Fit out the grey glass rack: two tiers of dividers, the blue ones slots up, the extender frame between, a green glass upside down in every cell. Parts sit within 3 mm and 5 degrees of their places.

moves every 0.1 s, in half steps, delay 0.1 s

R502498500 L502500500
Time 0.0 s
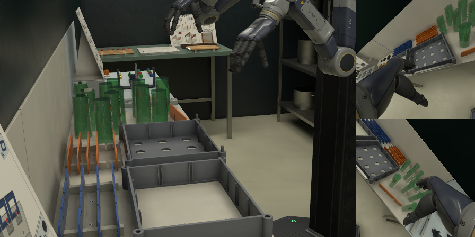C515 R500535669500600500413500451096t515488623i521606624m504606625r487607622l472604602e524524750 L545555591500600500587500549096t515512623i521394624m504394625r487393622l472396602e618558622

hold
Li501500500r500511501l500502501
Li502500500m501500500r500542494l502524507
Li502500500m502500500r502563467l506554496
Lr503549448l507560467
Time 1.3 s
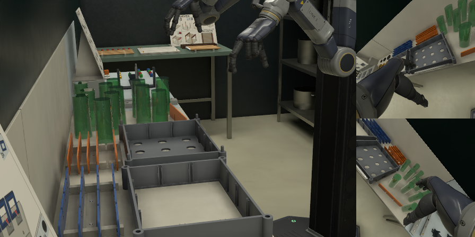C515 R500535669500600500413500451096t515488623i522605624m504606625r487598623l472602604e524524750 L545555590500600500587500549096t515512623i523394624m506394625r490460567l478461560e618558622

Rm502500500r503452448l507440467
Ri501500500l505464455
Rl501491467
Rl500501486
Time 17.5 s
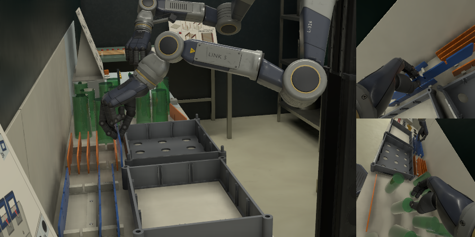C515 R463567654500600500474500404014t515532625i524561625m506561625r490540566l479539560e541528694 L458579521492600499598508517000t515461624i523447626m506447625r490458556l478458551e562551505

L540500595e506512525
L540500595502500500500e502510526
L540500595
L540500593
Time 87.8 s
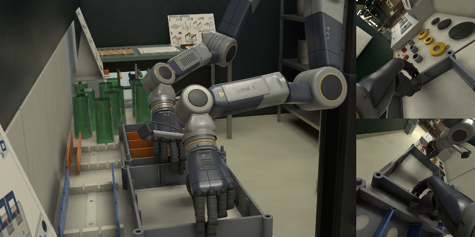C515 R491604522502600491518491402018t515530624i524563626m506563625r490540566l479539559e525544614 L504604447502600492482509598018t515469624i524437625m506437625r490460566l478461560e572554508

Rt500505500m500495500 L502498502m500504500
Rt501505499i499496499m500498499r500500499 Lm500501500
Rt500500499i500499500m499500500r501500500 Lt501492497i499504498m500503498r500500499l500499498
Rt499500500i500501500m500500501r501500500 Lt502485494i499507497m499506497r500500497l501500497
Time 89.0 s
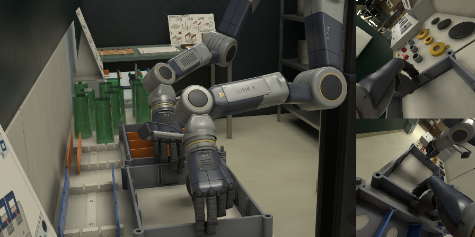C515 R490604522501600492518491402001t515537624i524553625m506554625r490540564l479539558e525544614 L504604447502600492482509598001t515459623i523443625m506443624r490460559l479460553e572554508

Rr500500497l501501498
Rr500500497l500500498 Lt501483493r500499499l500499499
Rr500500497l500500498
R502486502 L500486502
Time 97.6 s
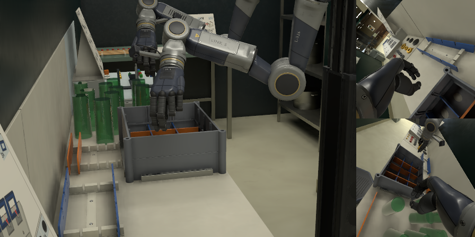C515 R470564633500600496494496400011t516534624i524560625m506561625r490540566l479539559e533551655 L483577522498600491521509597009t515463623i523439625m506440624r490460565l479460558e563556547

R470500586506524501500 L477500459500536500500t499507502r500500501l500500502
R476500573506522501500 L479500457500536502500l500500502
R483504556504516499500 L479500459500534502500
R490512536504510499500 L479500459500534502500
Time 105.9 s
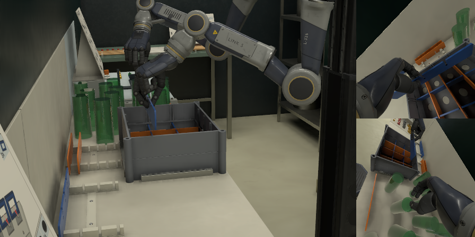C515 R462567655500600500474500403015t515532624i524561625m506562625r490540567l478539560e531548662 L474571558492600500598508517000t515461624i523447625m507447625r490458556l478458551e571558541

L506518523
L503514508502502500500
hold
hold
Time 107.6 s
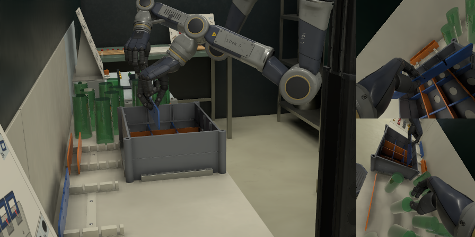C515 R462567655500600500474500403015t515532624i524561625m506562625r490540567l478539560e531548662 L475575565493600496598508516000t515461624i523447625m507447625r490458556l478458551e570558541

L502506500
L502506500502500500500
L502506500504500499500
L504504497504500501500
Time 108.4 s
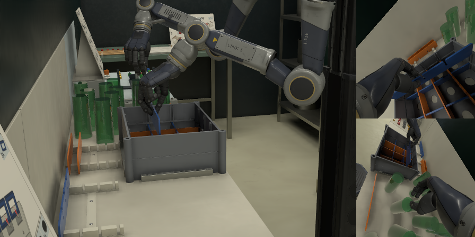C515 R462567655500600500474500403015t515532624i524561625m506562625r490540567l478539560e531548662 L476579565493600500598507516000t515461624i523447625m507447625r490458556l478458551e572558540

L502508498
hold
hold
hold
L504514499
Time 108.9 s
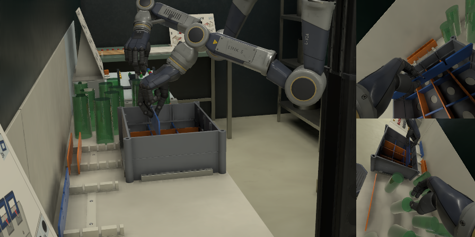C515 R462567655500600500474500403015t515532624i524561625m506562625r490540567l478539560e531548662 L476580565493600500598507516000t515461624i523447625m507447625r490458556l478458551e573559540

L504528499
L502534498
L502532498
L502526498
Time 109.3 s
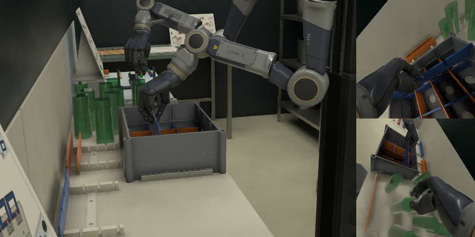C515 R462567655500600500474500403015t515532624i524561625m506562625r490540567l478539560e531548662 L476585565493600500598507516000t515461624i523447625m507447625r490458556l478458551e575559539

L504516499
L504508499
hold
hold
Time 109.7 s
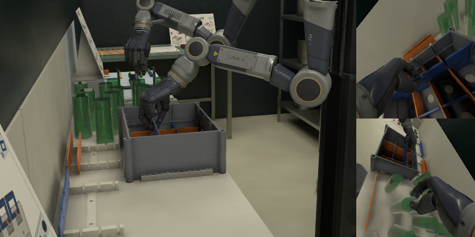C515 R462567655500600500474500403015t515532624i524561625m506562625r490540567l478539560e531548662 L476589565493600500598507516000t515461624i523447625m507447625r490458556l478458551e576559538

Lt500492497i499504498m499504498
Lt500501500i500501500m500501500
Lt500502500i500499500m500498500
Lt500502500i500497500m500497500
Lt500503500i500496500m500496500
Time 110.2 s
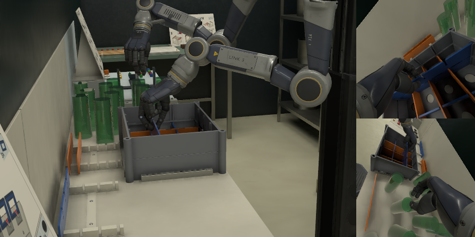C515 R462567655500600500474500403015t515532624i524561625m506562625r490540567l478539560e531548662 L476589565493600500598507516003t515463624i524445625m507445625r490458556l478458551e576559538

Lt500505500i500493500m500494500r500501502l500501502
Lt500504500i500495500m500495500r501503503l500501504
Lr500501506l500501503
Lr500500504l501502503
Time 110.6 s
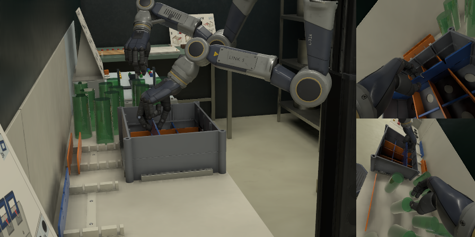C515 R462567655500600500474500403015t515532624i524561625m506562625r490540567l478539560e531548662 L476589565493600500598507516014t515467624i523439625m506439625r490460559l478460554e576559538

Lr500500503l501501503
Lr500500502l501501504
Lr500500502l500500503
Lr500500502
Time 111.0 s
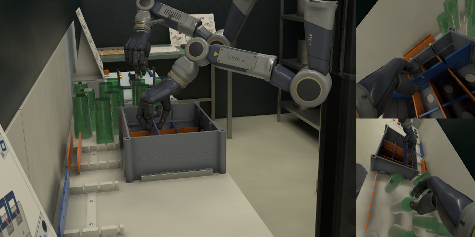C515 R462567655500600500474500403015t515532624i524561625m506562625r490540567l478539560e531548662 L476589565493600500598507516014t515468624i523438625m506438625r490460563l479461558e576559538

Lr500500502
L502488498r500500502
L502466498
L499450492500500502500
L491446479501500504500
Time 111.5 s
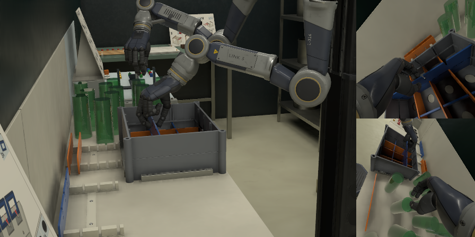C515 R462567655500600500474500403015t515532624i524561625m506562625r490540567l478539560e531548662 L476586565493600500598507516014t515468624i523438625m506438625r490460566l478461559e575559538

L479458459499500508500
L469476434498500512500
L460492417497498517500
L454498408497498519500
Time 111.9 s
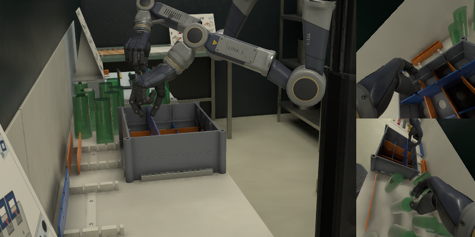C515 R462567655500600500474500403015t515532624i524561625m506562625r490540567l478539560e531548662 L471578557487599500598513516015t515468624i523438625m506438625r490460566l478461559e573559539

L454500406495500519500
L454500406495500519500
L452500407497500519500e481498507
L452500405497498519500
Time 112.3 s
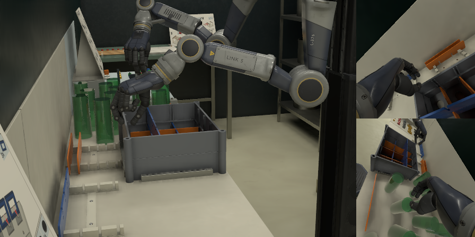C515 R462567655500600500474500403015t515532624i524561625m506562625r490540567l478539560e531548662 L460577537474596497595526516015t515468624i523438625m506438625r490460566l478461559e573559538

L452500407495498519500
L454500404495500519500
L452500407497500521500
L452502407497500521500
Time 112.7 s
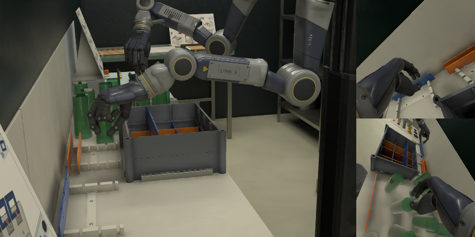C515 R462567655500600500474500403015t515532624i524561625m506562625r490540567l478539560e531548662 L448578516461592494591539515015t515468624i523438625m506438625r490460566l478461559e566558538

L453512412495500519500
L456530418495500517500
L467546435498500514500
L481556457500498510500
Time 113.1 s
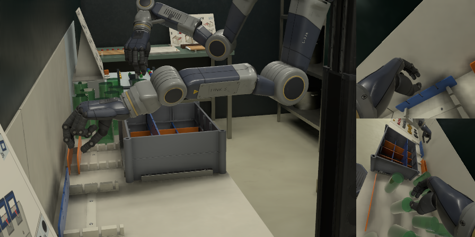C515 R462567655500600500474500403015t515532624i524561625m506562625r490540567l478539560e531548662 L437581497449586492585552514015t515468624i523438625m506438625r490460566l478461559e557555532

L490562475499498506500
L494554487
L501542494
L502522500
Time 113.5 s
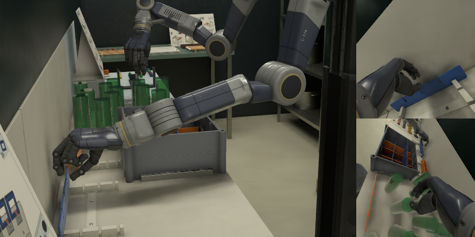C515 R463567654500600500474500403015t515532624i524561625m506562625r490540567l478539560e531548662 L433593490445583491582556515015t515468624i523438625m506438625r490460566l478461559e554554525

hold
hold
hold
hold
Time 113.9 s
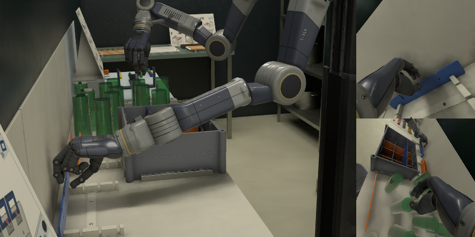C515 R463567654500600500474500403015t515532624i524561625m506562625r490540567l478539560e531548662 L433596490445583491582556515015t515468624i523438625m506438625r490460566l478461559e554553524

hold
L502498502
hold
L502496502
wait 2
L496512499
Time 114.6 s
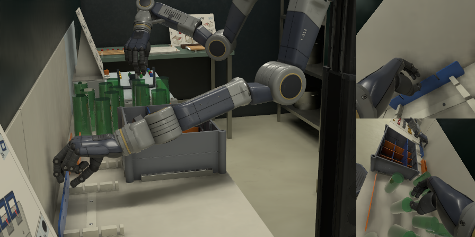C515 R463567654500600500474500403015t515532624i524561625m506562625r490540567l478539560e531548662 L433596490445583491582556514015t515468624i523438625m506438625r490460566l478461559e554553524

L492524499
L494528499
L498526500
L502524500
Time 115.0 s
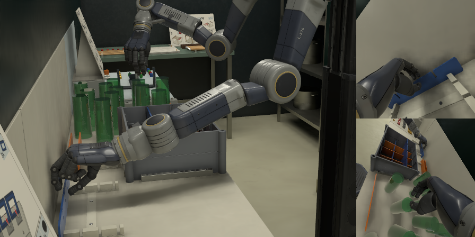C515 R462567654500600500474500403015t515532624i524561625m506562625r490540567l478539560e531548662 L431601490445583491582556515015t515468624i523438625m506438625r490460566l478461559e551552523

L502518500t500498501i500504500m500504500
L504508499t500497501i500505500m500505500
L504502499500500498500t500496500
L502498500499500494500t500496499
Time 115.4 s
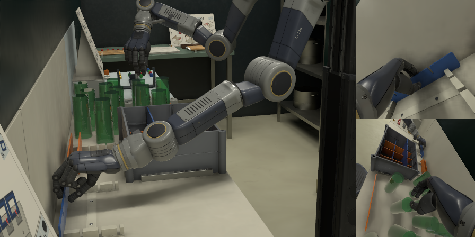C515 R462567654500600500474500403015t515532624i524561625m506562625r490540567l478539560e531548662 L431605490445583491582556514009t515466625i524442625m506442625r490460566l478461559e548551525

L500498500501500492500t501491497i499504498m500504498r500500498l501500499
L500496500502500489500t500498500i500501500m500501500r499500500l501500500
L502496498502500489500t500495498i500503499m500503499r500500499l501500499e503496467
Lt501490497i499505499m499505498r500500497l500500497
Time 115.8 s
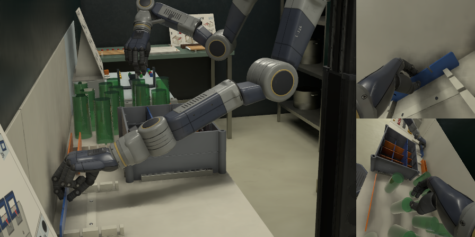C515 R463567654500600500474500403015t515532624i524561625m506562625r490540567l478539560e531548662 L431605490451587491585550514004t515462624i523444625m507444625r490460565l479461559e549551522

Lt501489496i499505498l501500497
Lt501491497r500500497
Lt501490497i499505498m500505498r500500497l501499498
Lt501487495i499507498m500506497l500500498
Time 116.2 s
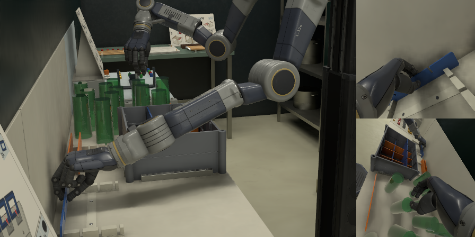C515 R463567654500600500474500403015t515532624i524561625m506562625r490540567l478539560e531548662 L431605490452587492586549515001t515461623i523445625m506445625r490460562l479461556e549551519

Lt502486495r500500497l500500498
Lm499507497r500499497l500500498
Ll500499498
Lr500499498
Lr500499498l500499499
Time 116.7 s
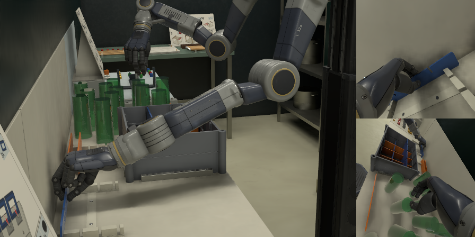C515 R463567654500600500474500403015t515532624i524561625m506562625r490540567l478539560e531548662 L431605490452587492586549515000t515461623i524446625m506446625r490459558l479460552e549551519

L502494500t501485495m500506497l500499499
L502480502r499499499
L504464501
L509444503
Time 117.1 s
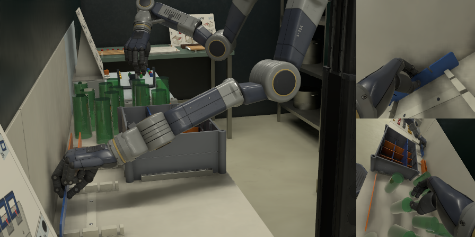C515 R462567654500600500474500403015t515532624i524561625m506562625r490540567l478539560e531548662 L431603490452587492586549515000t515461624i524446625m506446625r490458556l478459551e550551519

L515434504
L516440501
L514456500
L508476499
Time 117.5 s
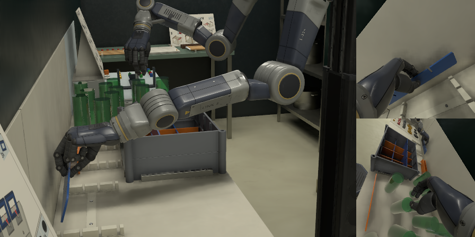C515 R463567655500600500474500403015t515532624i524561625m506562625r490540567l478539560e531548662 L434590490452587492586549515000t515460624i524446625m506446624r490458556l478459551e553553524

L504492499
hold
Li498507497r500499500
L502496502
L502482502
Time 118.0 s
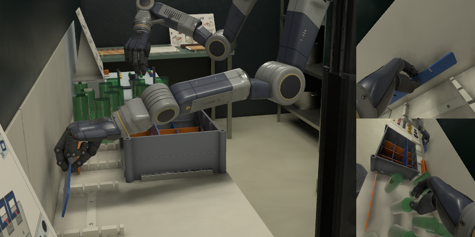C515 R462567654500600500474500403015t515532624i524561625m506562625r490540567l478539560e531548662 L434588490452587492586549515000t515460624i523446625m506446624r490458556l478459551e554554525

L505466503
L510446514500500498500
L521432527
L534438549501500496500
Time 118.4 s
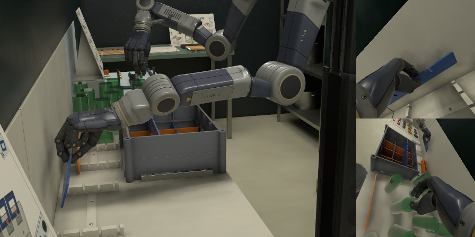C515 R462567654500600500474500403015t515532624i524561625m506562625r490540567l478539560e531548662 L435582492453588492586548515000t515460624i523446625m506446624r490457556l478459551e554554527

L548458569501500494500
L554478582501502492500
L557492588503502491500
L559498590503500491500
